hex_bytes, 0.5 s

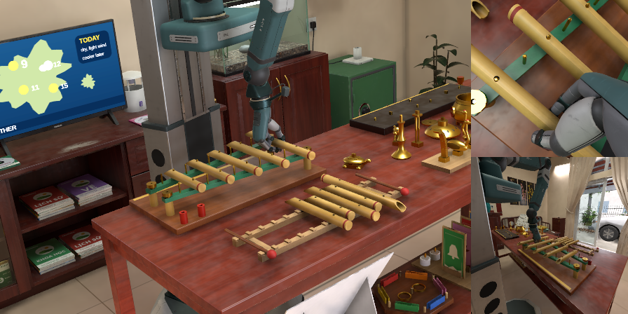R 65 694 1862, 53 79 30, -61 61 -51, 2, tips 17 32 124, 17 52 122, 7 45 62. Base. Camera 1551, -4 36 93, 100 10 0

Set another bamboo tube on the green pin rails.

80D7FE7647F2801800C4D7EE7918057E68D182F7F47EB88E800800800
